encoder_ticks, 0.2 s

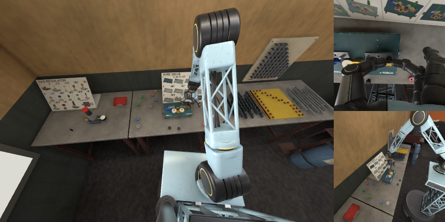R joints -16 42 -14 113 21 28 69, 663 56 949, 0 0 -100, 14 -99 0, 10, tips 0 -19 159, 30 96 176, 0 14 160, -30 98 175. Torso joints 632. Base. Camera 11 209 1772, 56 4 -83, 7 -100 0
1864,2525,1891,3329,2285,2361,2837,10,0,-19,159,30,96,176,0,14,160,-30,98,175,632,0,0,2048

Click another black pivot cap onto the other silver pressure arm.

1893,2527,1916,3329,2300,2359,2813,0,0,-7,151,30,96,176,0,-2,150,-30,98,175,632,0,0,2048
